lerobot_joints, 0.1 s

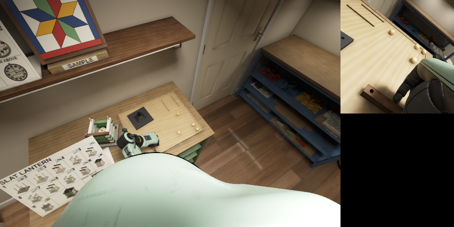R joints -15 -2 96 -37 -97 91, 475 -20 35, 0 0 -100, 18 -98 0, 13, tips 19 33 149, 21 79 150, 8 52 90, -13 49 79. Torso joints 818. Base. Camera 97 -23 936, 52 -18 -83, -33 -95 0
{"j1.pos": -15.4, "j2.pos": -1.9, "j3.pos": 96.4, "j4.pos": -37.2, "j5.pos": -96.7, "j6.pos": 90.9, "grip.pos": 11, "thumb_x.pos": 19.3, "thumb_y.pos": 33.5, "thumb_z.pos": 148.9, "index_x.pos": 20.7, "index_y.pos": 78.7, "index_z.pos": 150.5, "middle_x.pos": 8.0, "middle_y.pos": 52.3, "middle_z.pos": 89.5, "ring_x.pos": -13.4, "ring_y.pos": 48.5, "ring_z.pos": 79.4, "t1.pos": 818.2, "forward.pos": 0.0, "left.pos": 0.0, "turn_left.pos": 0.0}

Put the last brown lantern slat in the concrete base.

{"j1.pos": -15.3, "j2.pos": -2.2, "j3.pos": 96.4, "j4.pos": -37.0, "j5.pos": -95.8, "j6.pos": 91.5, "grip.pos": 11, "thumb_x.pos": 19.5, "thumb_y.pos": 33.0, "thumb_z.pos": 148.9, "index_x.pos": 20.4, "index_y.pos": 77.6, "index_z.pos": 150.4, "middle_x.pos": 8.3, "middle_y.pos": 52.4, "middle_z.pos": 89.2, "ring_x.pos": -13.5, "ring_y.pos": 48.1, "ring_z.pos": 79.3, "t1.pos": 818.3, "forward.pos": 0.0, "left.pos": 0.0, "turn_left.pos": 0.0}
